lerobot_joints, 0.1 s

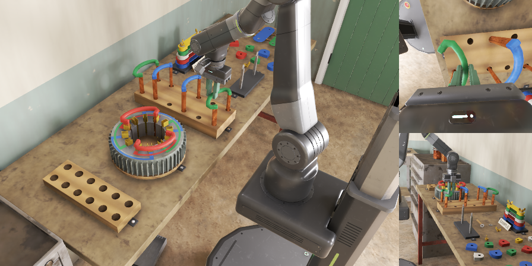R joints 12 26 103 0 51 -102, 431 -148 130, 0 0 -100, 100 1 0, 15. Torso joints 431. Base. Camera -65 776 891, 37 -64 -67, -84 -54 5
{"j1.pos": 12.2, "j2.pos": 26.2, "j3.pos": 102.9, "j4.pos": -0.3, "j5.pos": 50.8, "j6.pos": -102.3, "grip.pos": 14, "t1.pos": 431.1, "forward.pos": 0.0, "left.pos": 0.0, "turn_left.pos": 0.0}

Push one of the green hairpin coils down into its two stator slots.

{"j1.pos": 12.2, "j2.pos": 25.1, "j3.pos": 102.4, "j4.pos": -0.4, "j5.pos": 52.4, "j6.pos": -102.3, "grip.pos": 0, "t1.pos": 431.1, "forward.pos": 0.0, "left.pos": 0.1, "turn_left.pos": 0.0}
